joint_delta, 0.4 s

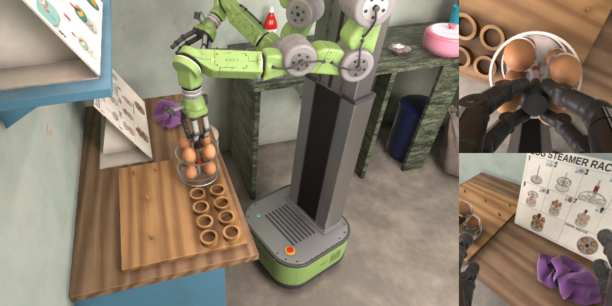R joints 70 -51 60 111 103 -126 72, 360 -347 293, 81 21 -55, 25 -97 0, 126, tips 18 -74 147, 18 74 147, -18 74 147, -18 -74 147. L joints -24 2 85 9 40 -119 156, 522 -3 186, 0 0 -100, 3 -100 0, 11, tips 18 13 147, 18 -13 147, -18 -13 147, -18 13 147. Torso joints 812. Base. Camera 930 852 884, -41 -65 -63, -84 54 -1

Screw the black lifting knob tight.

R500500500500501500500500 L500499492511502495432489t500493496i500512494m500510495r500490495
